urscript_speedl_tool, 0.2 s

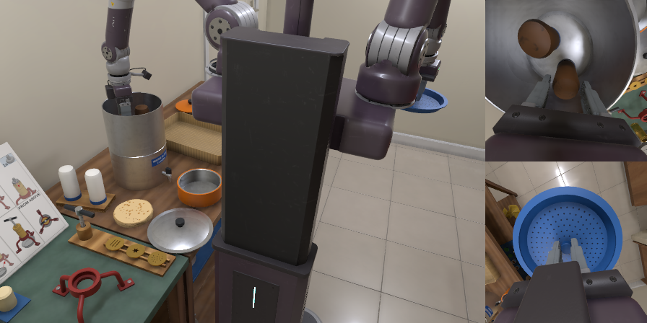R 567 457 1130, 14 97 20, 82 0 -57, 21. L -365 564 1113, -1 100 1, 43 1 -90, 58. Base. Camera 1579, 2 54 84, 100 -3 0

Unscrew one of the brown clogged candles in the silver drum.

speedl(in_tool([0.000, 0.000, 0.000, 0.00, 0.00, 0.00]), a=5) # right
rq_move(211) # right
speedl(in_tool([0.003, -0.003, 0.001, 0.01, 0.03, 1.94]), a=5) # left
rq_move(98) # left
set_base([0.000, 0.000, 0.00])
